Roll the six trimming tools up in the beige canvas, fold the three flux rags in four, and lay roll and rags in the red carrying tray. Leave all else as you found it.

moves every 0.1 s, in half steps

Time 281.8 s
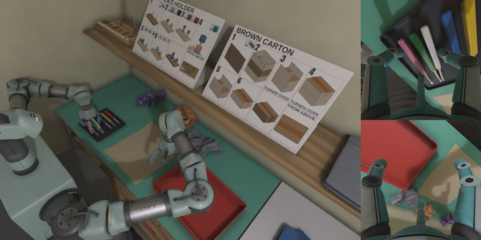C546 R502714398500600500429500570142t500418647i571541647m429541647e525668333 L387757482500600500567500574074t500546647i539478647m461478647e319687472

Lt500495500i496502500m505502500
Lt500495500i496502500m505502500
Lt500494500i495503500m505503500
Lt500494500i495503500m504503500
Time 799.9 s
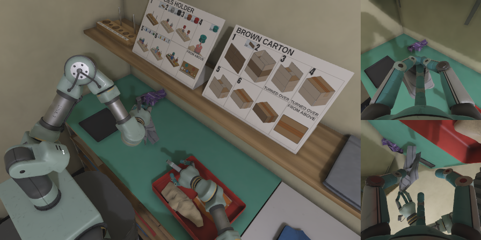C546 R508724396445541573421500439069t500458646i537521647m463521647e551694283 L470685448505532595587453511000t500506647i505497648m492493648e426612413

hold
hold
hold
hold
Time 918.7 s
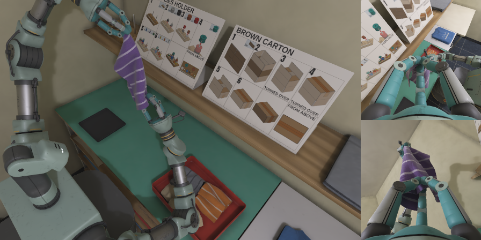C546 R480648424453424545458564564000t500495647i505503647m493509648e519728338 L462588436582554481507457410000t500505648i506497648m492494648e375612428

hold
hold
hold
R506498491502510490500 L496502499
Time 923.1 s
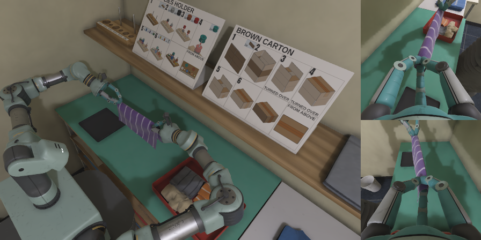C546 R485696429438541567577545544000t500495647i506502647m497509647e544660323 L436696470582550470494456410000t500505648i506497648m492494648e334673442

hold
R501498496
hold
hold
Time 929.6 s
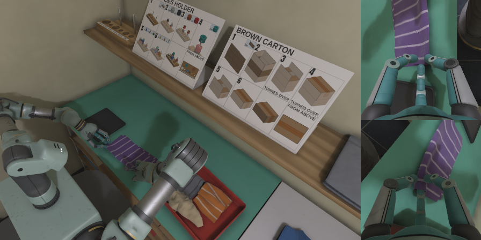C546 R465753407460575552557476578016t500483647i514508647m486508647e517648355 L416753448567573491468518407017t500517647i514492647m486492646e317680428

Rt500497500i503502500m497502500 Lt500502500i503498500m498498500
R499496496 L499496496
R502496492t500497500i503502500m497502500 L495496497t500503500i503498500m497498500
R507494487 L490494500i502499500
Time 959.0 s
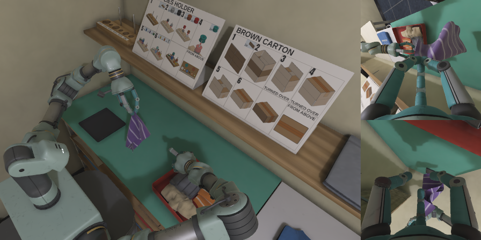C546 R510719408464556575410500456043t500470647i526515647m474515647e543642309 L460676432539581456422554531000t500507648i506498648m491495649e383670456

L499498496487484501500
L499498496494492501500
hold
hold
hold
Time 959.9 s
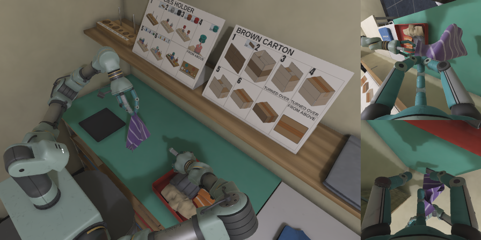C546 R510719408464556575410500456043t500470647i526515647m474515647e543642309 L460676432541579455420555525000t500507648i506498648m491495649e382672457

hold
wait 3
R489486492504500499500 L499498496500498500500
R481472484507500497500 L499498496500496500500
R466454475511500498500 L499498496500492500500
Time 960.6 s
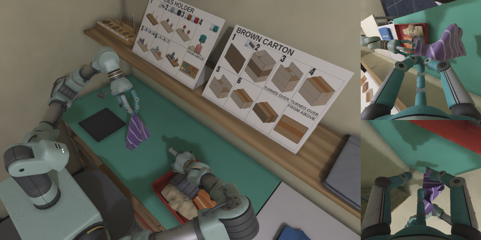C546 R509717407464555575410501457043t500470647i526515647m474515647e544644306 L460676432541579455420555524000t500507648i506498648m491495649e381673457

R458440469513500497500t500501500i499500500 L499496496500490500500
R453434470513500497500 L499496496500488500500
R453436472513500495500i499499500m501499500 L498496498500488500500
R454440478513502495500 L498498498500488500500
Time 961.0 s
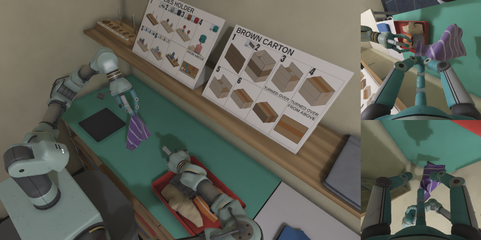C546 R502707403466551579410506457042t500471647i525515647m475515647e549653295 L460676432544579458419555519000t500507648i506498648m491495649e381673457

R455446482513502495500t500501500i499499500 L498498498500488500500
R460450487513502497500 L498498498500488500500
R461456490513500497500m501500500 L498498498500488500500
R462460494513500499500 L497498495500488500500
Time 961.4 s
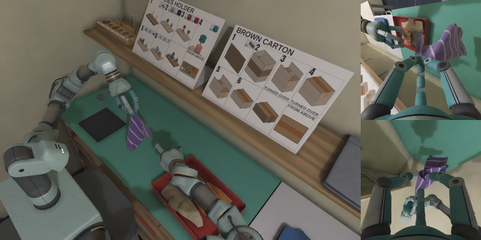C546 R495699401468546583410512458040t500472647i524514647m475514647e550658293 L460676432546579461417555513000t500507648i506498648m491495649e379674457

R462466498511500498500t500501500i499500500 L497498495500488500500
R463470502509500498500 L499498496500488500500
R462474504509500498500m502499500 L498498498500488500500
R466480507m501499500 L498498498502488500500
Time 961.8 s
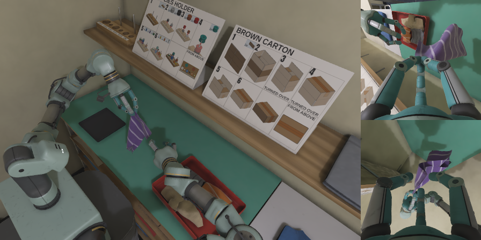C546 R490694401468542585410515459038t500473647i524514646m476514647e550660296 L460676432549579464417555508000t500507648i506498648m491495649e379674457

R465482509506500499500t500501500m502499500 L498496498502488500500
R469486514504500499500i499499500m500500499 L499496496500488500500
R470490516m501499500 L497496495500488500500
R472494519 L497498495500486500500e502510500
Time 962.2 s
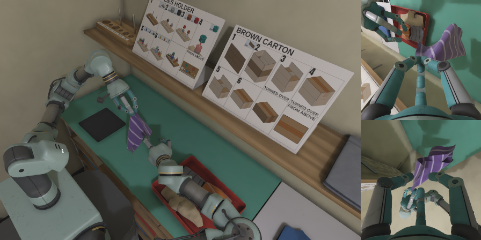C546 R485692403469540586410517459036t500474647i523513646m478513647e550661301 L460676432551580467416554502000t500507648i506498648m491495649e378675456

R473500523t500501500m501500500 L498498498500486498500
R475508530i499500500 L499498496500488500500
R478514536 L499496496500488500500
R482518535 L499496496500490500500
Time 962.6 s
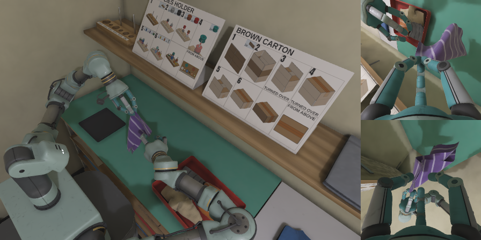C546 R481693408469540586410517459034t500475647i522513646m479513647e549663309 L460676432553580471416555496000t500507648i506498648m491495649e378676456

R486516530 L498496498500492500500
R492510519 L498498498
hold
hold
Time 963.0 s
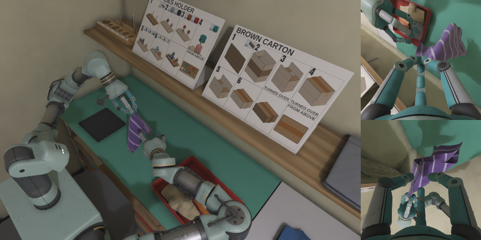C546 R479696413468540586410517459034t500475647i522513646m479513647e548665314 L460676432554580473416555493000t500507648i506498648m491495649e377676456

R498498498
hold
hold
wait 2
R501498496
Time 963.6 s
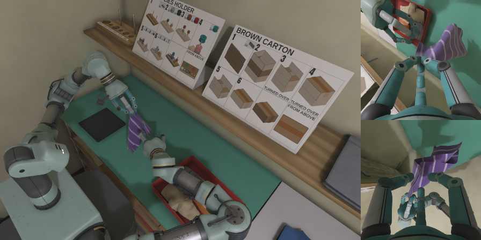C546 R479696413469540586410517459034t500475647i522513646m479513647e548665314 L460676432554580473416555493000t500507648i506498648m491495649e377676456

hold
hold
R501498496
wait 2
R498500502
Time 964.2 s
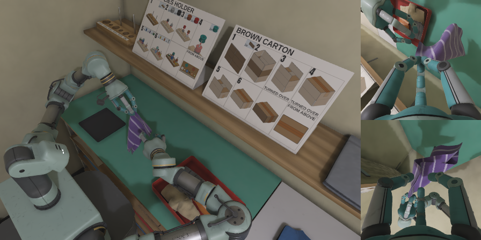C546 R479696413469540586410517459034t500475647i522513646m479513647e548665313 L460676432554580473416555493000t500507648i506498648m491495649e377676456

R494502507t500499500i501500500m498500500
R491506514
R488510520
R487512522
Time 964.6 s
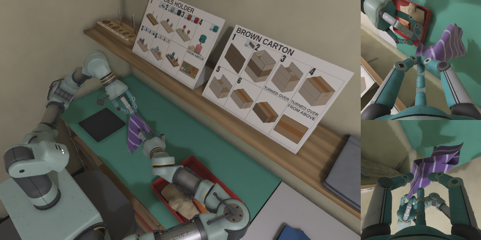C546 R478697415469540586410517459036t500474647i523513646m477513647e547667316 L460676432554580473416555493000t500507648i506498648m491495649e377676456

R487512524
R491512525
R492512527
R494514527
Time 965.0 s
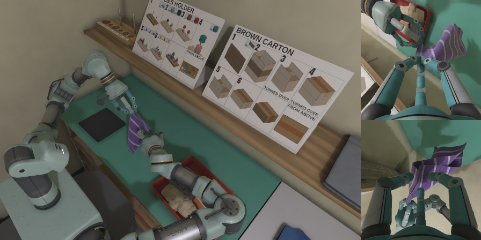C546 R477699419468540586410517459036t500474647i523513646m477513647e546669321 L460676432554580473416555493000t500507648i506498648m491495649e377676456

R497514526
R497512522
R499508516
R500504510
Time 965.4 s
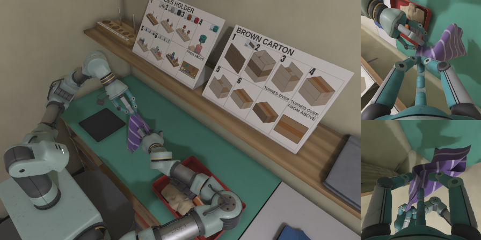C546 R476702424469540586410517459036t500474647i523513646m477513647e545671324 L460676432554580473416555493000t500507648i506498648m491495649e377676456

R499500504
hold
hold
hold
Rt500506500i496498500m505498500
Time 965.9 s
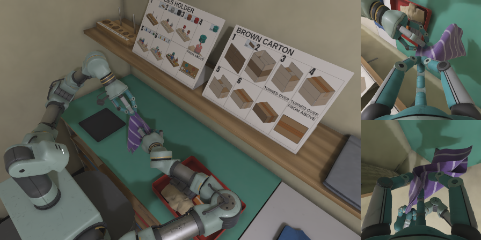C546 R476702425469540586410517459036t500474647i523513646m477513647e545671325 L460676432554580473416555493000t500507648i506498648m491495649e377676456

hold
Rt500506500i496498500m505498500
Rt500506500i496498500m505497500
Rt500506500i496498500m504497500
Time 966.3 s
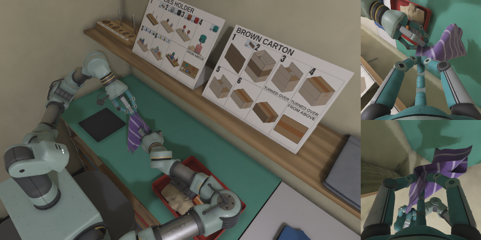C546 R476702425469540586410517459024t500481647i518511646m482510647e545671325 L460676432554580473416555493000t500507648i506498648m491495649e377676456

Rt500506500i496497500m505497500
Rt500506500i496497500m505497500
Rt500506500i496497500m505497500
Rt500506500i496498500m505497500
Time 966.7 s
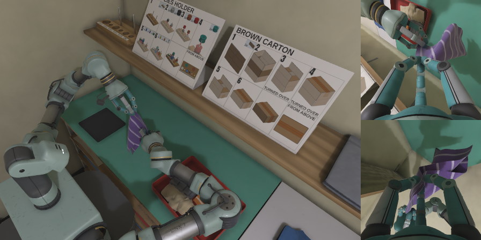C546 R476702425469540586410517459010t500490647i513507647m488507647e545671325 L460676432554580473416555493000t500507648i506498648m491495649e377676456

Rt500506500i495498500m505497500
Rt500507499i495497500m506497499
Rt500508499i495497500m507495499
Rt500503498i494496499m503497498
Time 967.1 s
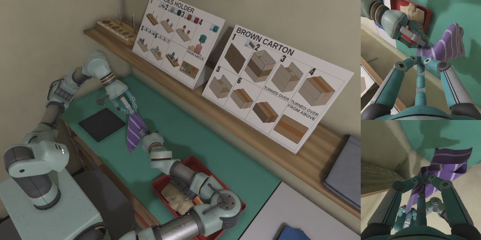C546 R476702425469540586410517459006t500492649i510507648m490508650e545671325 L460676432554580473416555493000t500507648i506498648m491495649e377676456

Ri493495499 L501496496
Ri493495498
Ri492495498
Rt500514493i485491490m515490491
Rt500523486i474484479m527483480
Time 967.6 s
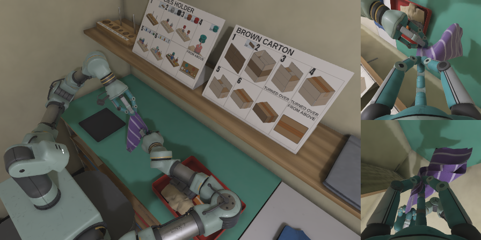C546 R476702425469540586410517459004t500491648i507505649m490507648e545671325 L460676432554580473416555493000t500507648i506498648m491495649e377676456

Rt500530479i467479467m535479469
Rt500529480i469478469m534479470
Ri473477472
hold
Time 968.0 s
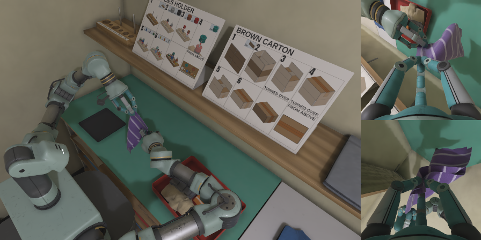C546 R476702425469540586410517459002t500493647i500509645m491507648e545671325 L460676432554580473416555493000t500507648i506498648m491495649e377676456

hold
hold
hold
hold
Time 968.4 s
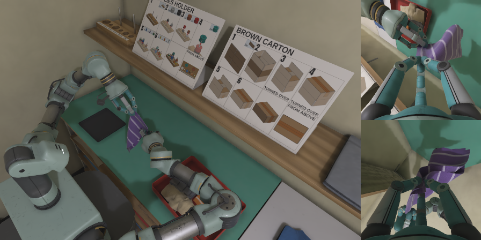C546 R476702425469540586410517459002t500493647i500509646m490507648e545671325 L460676432554580473416555493000t500507648i506498648m491495649e377676456

hold
hold
hold
hold
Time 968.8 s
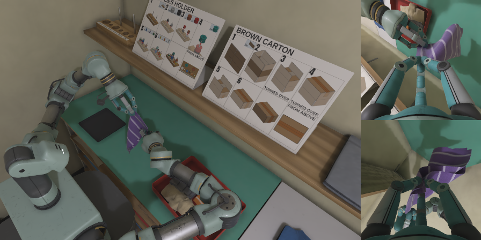C546 R476702425469540586410517459002t500493647i500509646m490507648e545671325 L460676432554580473416555493000t500507648i506498648m491495649e377676456

hold
hold
hold
hold
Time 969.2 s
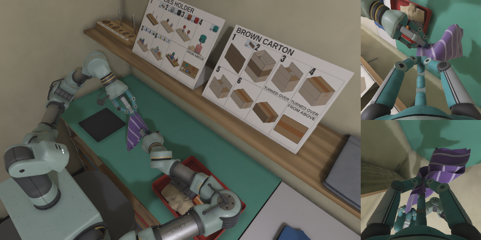C546 R476702425469540586410517459002t500493647i500509646m490507648e545671325 L460676432554580473416555493000t500507648i506498648m491495649e377676456

hold
hold
hold
hold
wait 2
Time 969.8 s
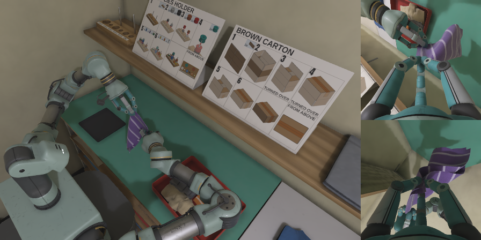C546 R476702425469540586410517459002t500493647i500509646m490507648e545671325 L460676432554580473416555493000t500507648i506498648m491495649e377676456

R501496496
R504492489498500498500 L504494493500500498500
R512486480495498497500 L507492487499502496500
R521478470491496494500 L512488480497504493500
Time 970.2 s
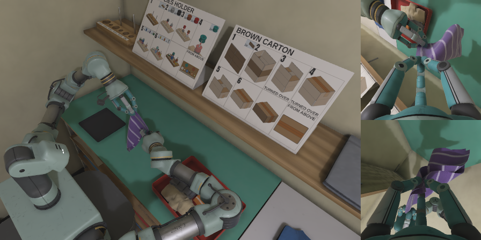C546 R477702424469541586410517459002t500493647i500509646m490507648e545669324 L461675431555579473417555493000t500507648i506498648m491495649e378676457

R529472461487496493500 L518486473497508493500
R534468454486496491500 L523484470496508491500
R535466452484494490500 L523484468496510491500
R535466452482494490500e486390448 L523486468496510491500
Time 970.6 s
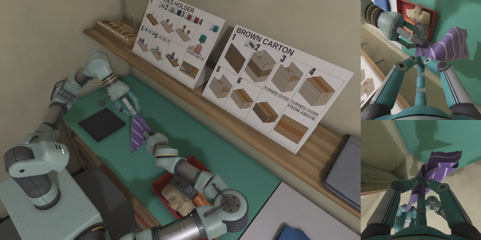C546 R482698417468549581412518455002t500493647i500509646m490507648e545655316 L464674427557576469419559496000t500507648i506498648m491495649e381677457

R535466452482494490500e476386450 L523486468496510491500
R535466452482494490500 L525486466496510491500
R535468452482496490500 L525488466494510491500
R535466452484496490500 L525488466494510491500
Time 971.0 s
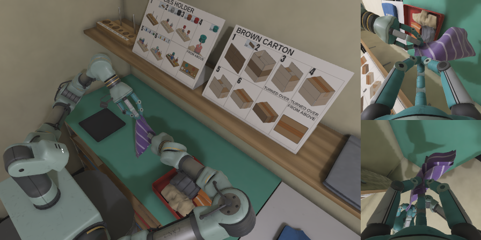C546 R487694410468557575415518451002t500493647i500509645m490507648e540637308 L467672423558573464422562498000t500507648i506498648m491495649e386678457

R535466452484496490500 L525488466494510491500
R535466452482494490500 L527490467496510491500
R533470450482494490500 L528494465496510489500
R531472449480494490500 L530498465496510489500
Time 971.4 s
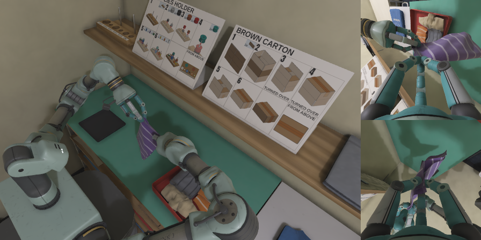C546 R493689403471566569417517448002t500493647i500509645m490507648e537629299 L472670417560568458425566501000t500507648i506498648m491495649e391680456

R531472447480492490500e506502462 L530498463494510489500
R531472449480492490500 L528498463494510491500
R533474448480494490500 L528498463494510491500
R531474447480494490500 L528500463494510489500
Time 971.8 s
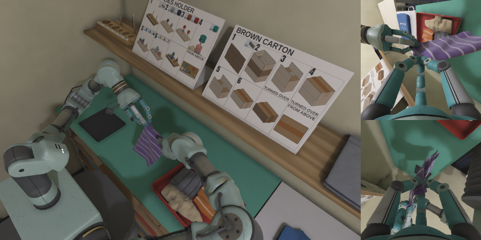C546 R498685395472575560420516443002t500493647i500509645m490507648e538628293 L477670412561564453429570503000t500507648i506498648m491495649e396684456

R533476448480494490500 L530502463494510489500
R533478448480492490500 L532506462494510489500
R535478450480492488500 L532508462494510489500
R535480450480494488500e490486481 L533510460494512489500
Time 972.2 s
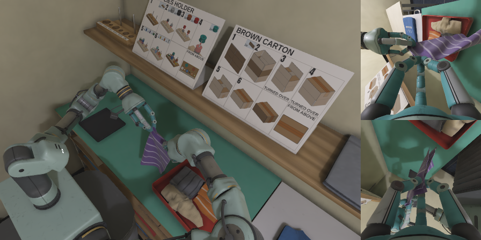C546 R505681385475584549423514437002t500493647i500509645m490507648e538628288 L483671405562557447434575504000t500507648i505498648m491495649e402688454

R533482450480494488500e487482483 L533512460494512489500
R533482448478494487500 L533512458494512489500
R533482448478494487500 L535514458494510489500
R535482448478494487500 L536516456494512489500
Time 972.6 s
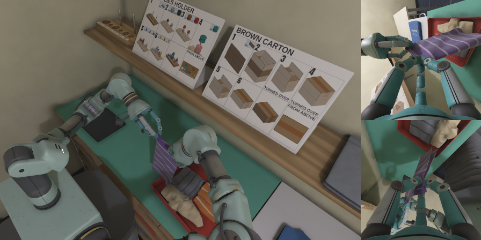C546 R510679378479589540426512434002t500493647i500509645m490507648e535625285 L488673399562552441439579506000t500507648i505498648m491495649e408694452

R533484450478494489500 L535518458494512489500
R530486455482494490500 L530516463496510491500
R522490464485494493500 L525512470496508491500
R513492478491496494500 L514506481
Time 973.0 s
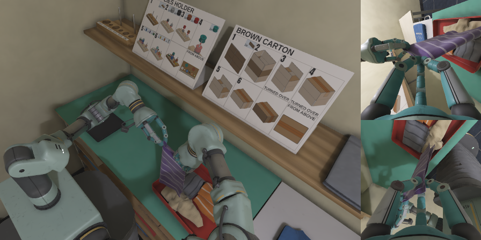C546 R516677369483595528429508430002t500493647i500509645m490507648e534623282 L494676392561546436444583507000t500507648i505498648m491495649e414699449

hold
R499496496
hold
hold
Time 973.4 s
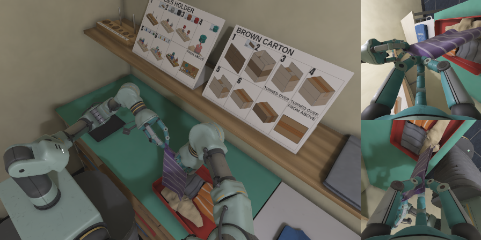C546 R517677368485595526430508429002t500493647i500509645m490507648e534622282 L495677391561545435446584507000t500507648i505498648m491495649e415701448

hold
hold
R498498500 L496496501
hold
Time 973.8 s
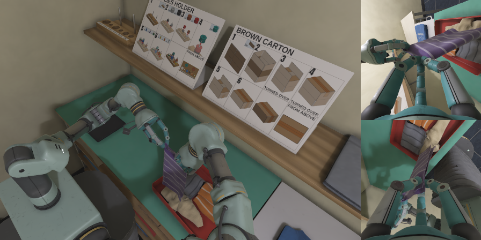C546 R517677368485595526430508429002t500493647i500509645m490507648e534622282 L495677391561545435446584507000t500507648i505498648m491495649e415701448

hold
hold
hold
hold
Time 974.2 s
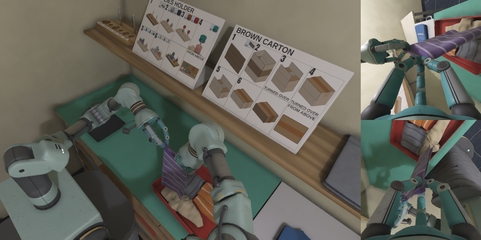C546 R517677368485595526430508429002t500493647i500509645m490507648e534623282 L495677391561545435446584507000t500507648i505498648m491495649e415700448

hold
hold
hold
hold
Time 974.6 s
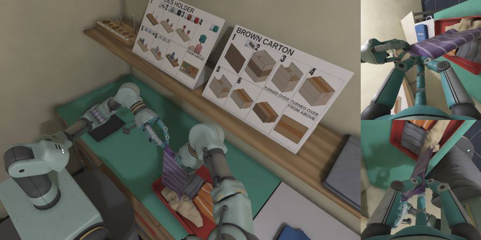C546 R517677368485595526430508429002t500493647i500509645m490507648e534623282 L495677391561545435446584507000t500507648i505498648m491495649e415700448

hold
hold
hold
R498508500e501498506 L498508500
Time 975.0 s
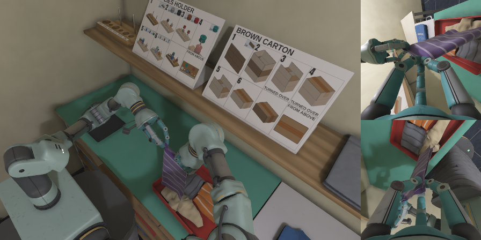C546 R517677368485595526430508429002t500493647i500509645m490507648e534623282 L495677391561545435446584507000t500507648i505498648m491495649e415700448

R498518500e503504507 L498518502e499518496
R502532502 L501532504
R507542508 L506540509
R512544513 L512542513
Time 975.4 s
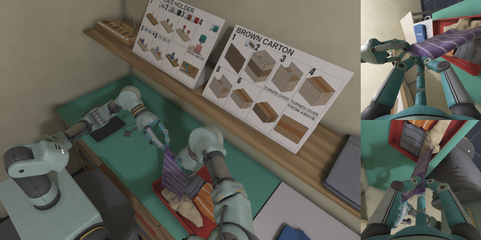C546 R518682369485595525430508429002t500493647i500509645m490507648e535624283 L496682392561545435446584507000t500507648i505498648m491495649e414704447

R519542518 L519540518
R524538523 L524536523
R529536527 L527534528
R531534529 L528532530505496495500
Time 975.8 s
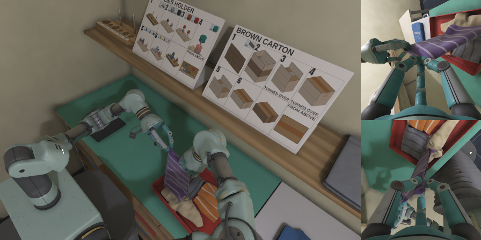C546 R521688372484595525430507429002t500493647i500509645m490507648e538628287 L500688395561545434446584507000t500507648i505498648m491495649e413708447

R530532531e513518537 L528532530510494492500
R530530531 L528530530515492487500
R530530531 L528530530518492483500
R531532529502500498500 L527532528520490484500
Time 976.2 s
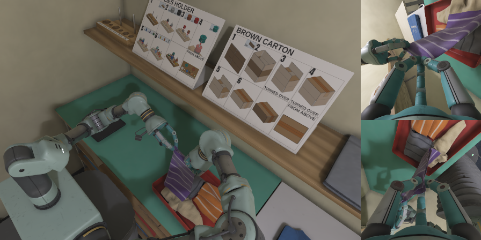C546 R527695378484595525430507429002t500493647i500509645m490507648e540631292 L506694401567545440452587512000t500507648i505498648m491495649e412710446

R531534529505502497500 L529534528520490484500
R531534527507502497500 L529534527519492486500
R529534527509502496500 L527534528519492486500
R529534527509502496500 L527536528519494488500
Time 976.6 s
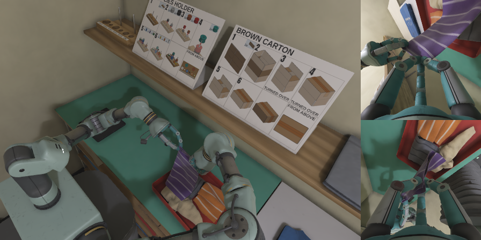C546 R533701383486595529429511430002t500493647i500509645m490507648e542636295 L511700406573545449458589519000t500507648i505498648m491495649e411713445

R529534527511502494500 L527536528519494488500
R527536526511502494500 L525536526519496490500
R528538524513502495500e512532511 L525536526520496490500
R528538522513502495500 L525538526520498492500
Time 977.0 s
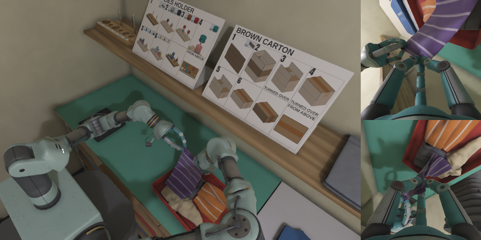C546 R538707387489593535429517432002t500493647i500509645m490507648e544641297 L516706410577546455463589528000t500507648i506498648m491495649e411715444

R526538522513502495500 L525538526520498492500
R523532519511502496500 L520532521518498493500
R518524514511500496500 L515524517515498495500
R509514508507500497500 L508514510
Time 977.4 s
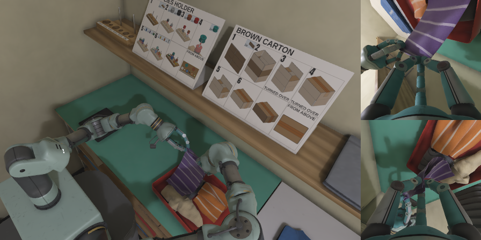C546 R542712391491591541429523433002t500493647i500509645m490507648e546645297 L520712414579547460466587536000t500507648i506498648m491495649e411717443

hold
hold
R498496498
hold
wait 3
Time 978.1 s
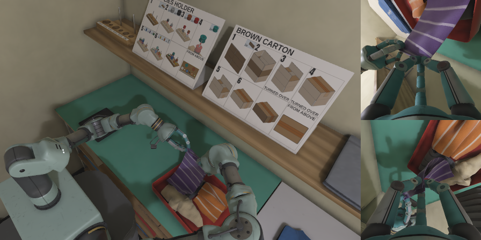C546 R542713391492591542429524433002t500493647i500509645m490507648e546646297 L520713414579547461466587537000t500507648i506498648m491495649e411717443

R504500503502502498500 L503500507
R510506510507502497500 L510506512
R519514516511502494500 L518514520504502501500
R524522521514502491500 L524520523508504502500
